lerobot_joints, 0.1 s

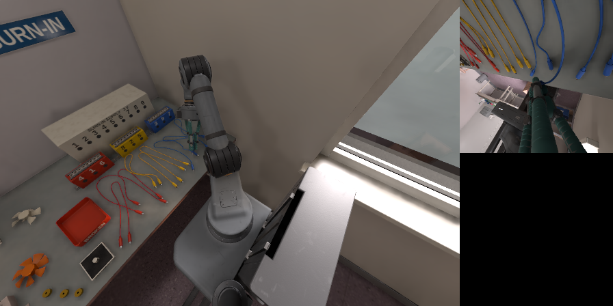R joints 46 -13 47 90 -14 97 -102, 417 -182 79, -35 54 -77, 40 -65 -64, 14. Torso joints 701. Base. Camera -19 109 725, 33 -47 -82, -82 -58 0
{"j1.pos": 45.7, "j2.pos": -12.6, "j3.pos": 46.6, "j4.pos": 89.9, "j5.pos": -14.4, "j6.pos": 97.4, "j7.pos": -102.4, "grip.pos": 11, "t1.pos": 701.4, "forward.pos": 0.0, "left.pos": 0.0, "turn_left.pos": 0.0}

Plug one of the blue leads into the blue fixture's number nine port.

{"j1.pos": 45.7, "j2.pos": -10.2, "j3.pos": 38.1, "j4.pos": 100.6, "j5.pos": -2.4, "j6.pos": 83.6, "j7.pos": -88.5, "grip.pos": 0, "t1.pos": 701.3, "forward.pos": -0.1, "left.pos": 0.0, "turn_left.pos": 0.0}
